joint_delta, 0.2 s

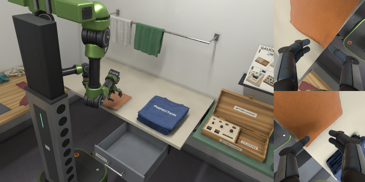R joints -20 -14 109 13 -101 43, 404 -116 892, 47 -9 -88, 80 -38 46, 50, tips 0 -34 145, 12 33 146, -12 33 147. L joints -28 -20 114 13 -98 52, 349 100 891, 46 11 -88, -80 -39 -46, 50, tips 0 34 146, 12 -33 147, -12 -33 147. Torso joints 758. Base. Camera -704 -974 1854, 72 44 -53, 56 -83 8

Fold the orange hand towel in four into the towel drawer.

R516554468553484598499t500500500i500500500m500500500 L512517503548499601501t500500500i500500500m500500500 B500500500
